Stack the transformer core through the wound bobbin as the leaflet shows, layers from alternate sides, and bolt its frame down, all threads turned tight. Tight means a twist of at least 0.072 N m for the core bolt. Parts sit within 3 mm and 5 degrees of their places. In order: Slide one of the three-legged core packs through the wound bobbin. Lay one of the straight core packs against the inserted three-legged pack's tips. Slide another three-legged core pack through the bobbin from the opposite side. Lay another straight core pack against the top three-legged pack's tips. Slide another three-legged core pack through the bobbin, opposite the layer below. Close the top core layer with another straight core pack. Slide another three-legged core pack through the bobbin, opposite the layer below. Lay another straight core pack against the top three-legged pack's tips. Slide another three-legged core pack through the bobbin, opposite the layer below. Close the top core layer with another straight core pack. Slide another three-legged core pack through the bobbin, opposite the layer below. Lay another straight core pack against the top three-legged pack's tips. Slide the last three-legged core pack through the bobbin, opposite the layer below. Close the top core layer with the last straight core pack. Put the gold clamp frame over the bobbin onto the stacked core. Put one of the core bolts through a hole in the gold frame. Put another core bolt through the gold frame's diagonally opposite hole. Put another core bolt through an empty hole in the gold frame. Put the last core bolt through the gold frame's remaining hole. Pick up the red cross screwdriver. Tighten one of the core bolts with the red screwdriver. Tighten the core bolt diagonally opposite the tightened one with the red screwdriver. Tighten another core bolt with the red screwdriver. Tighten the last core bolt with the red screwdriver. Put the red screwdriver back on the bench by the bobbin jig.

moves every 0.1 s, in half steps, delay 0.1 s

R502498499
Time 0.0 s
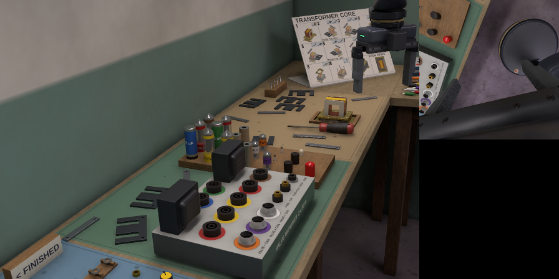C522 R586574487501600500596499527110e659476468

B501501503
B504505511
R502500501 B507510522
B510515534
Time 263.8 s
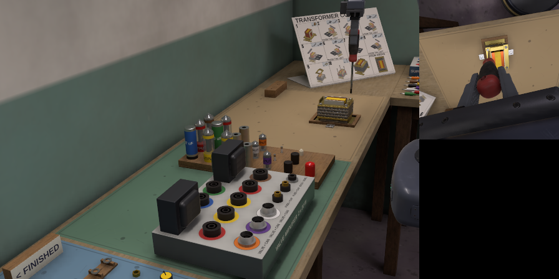C522 R604572605498600497477497403033e614496524

R497498503502384499500
R497500503499384498500
R499498502499386498500
R497498503500384500500
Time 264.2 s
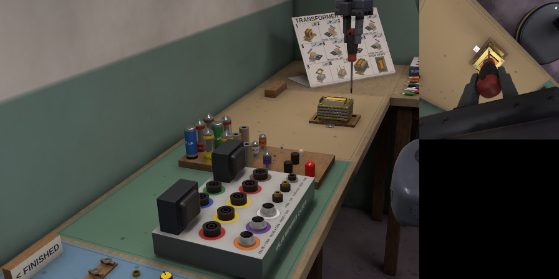C522 R604572606502600497559496420033e613497525

R497498503502384499500
R497500503502384499500
R496498501500386500500
R496498501500384500500
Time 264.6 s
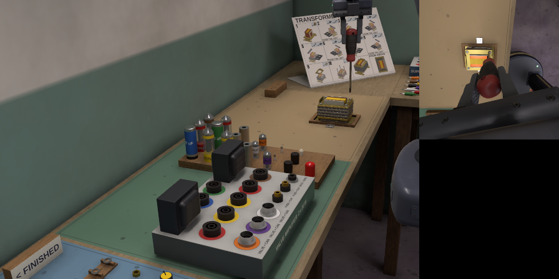C522 R603572607503600499600497493033e612497525

R496498501502384499500
R496498501502386499500
R496498501502384499500
R496498501500384500500
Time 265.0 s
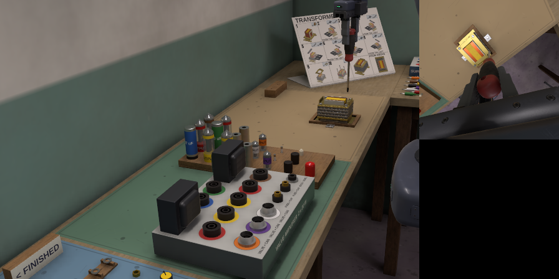C522 R602572608503600502570497571033e612496525

R496498501499384498500
R498500501502386499500
R498500499502384499500
R498498499502384499500
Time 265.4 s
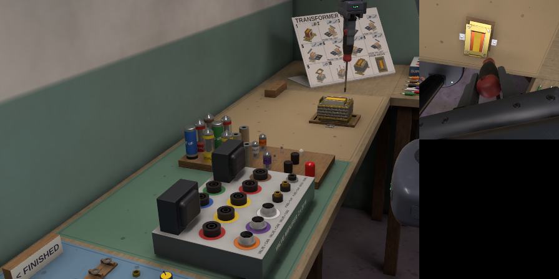C522 R601573608500600503480497598033e612496524

R498498499502384499500
R498498501502384499500
R498498501500388500500
R500500500500402500500
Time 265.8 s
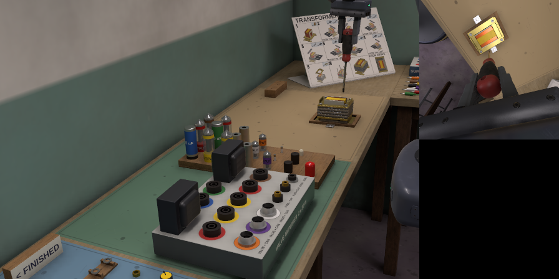C522 R601573609498600503418497557033e612496524

R500498500502424499500
R499498498502456499500
hold
R501498498500498500500
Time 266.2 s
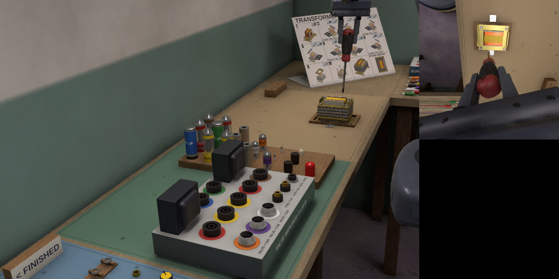C522 R601573609497600501401497514033e613497525

hold
R501498498
R507500488501500496500
R514504477502500493500
R518510476
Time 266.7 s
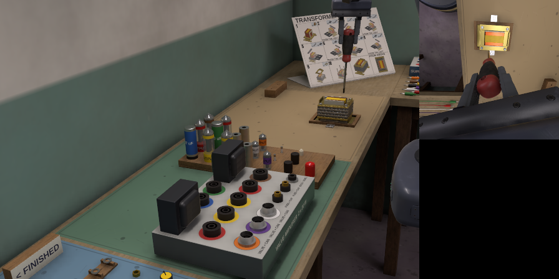C522 R601573608498600501401498514033e613496525

R517516481
R510518491
R503514497500508500500
R499508498500550500500
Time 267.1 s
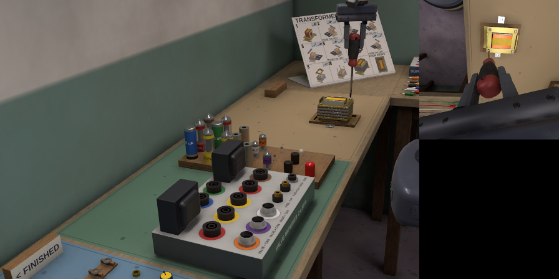C522 R605576604500600502401499514033e614494522

R499502498500594500500
R498502501498614501500
R498502501498620501500
R498502501500620500500
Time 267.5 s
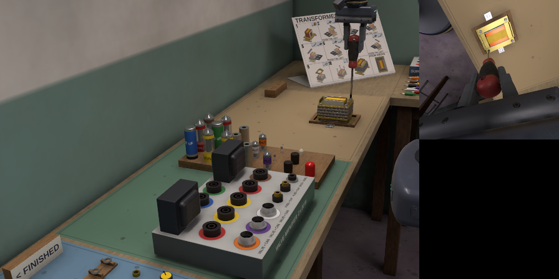C522 R604577604501600502425500566033e613494523

R500502500500618500500
R500504500500620500500
R500502500500620500500
R502500499500618500500
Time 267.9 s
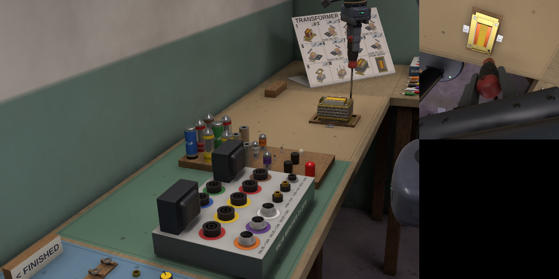C522 R604577605502600500515500599033e613495524

R502502501500620500500
R502500501500620500500
R502500499500620500500
R502500499500618500500
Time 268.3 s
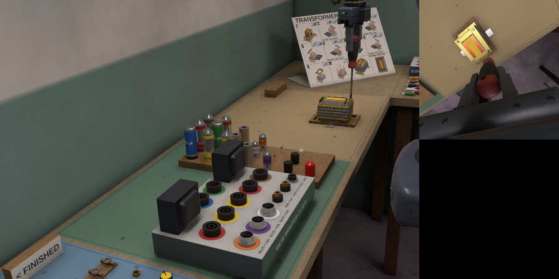C522 R604577605501600498587500550033e613496525

R502500499500618500500
R502500499500618500500
R502500499500618500500
R501500498500618500500
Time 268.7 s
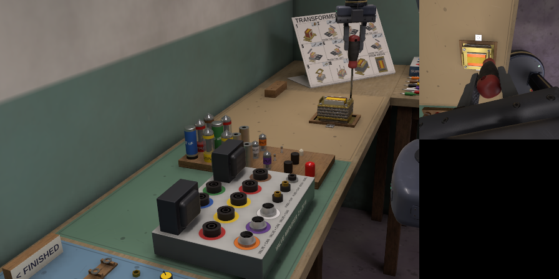C522 R605577605499600498593500464033e614496525

R501500498500620500500
R501500498500620500500
R501500498500618500500
R501500498499620498500
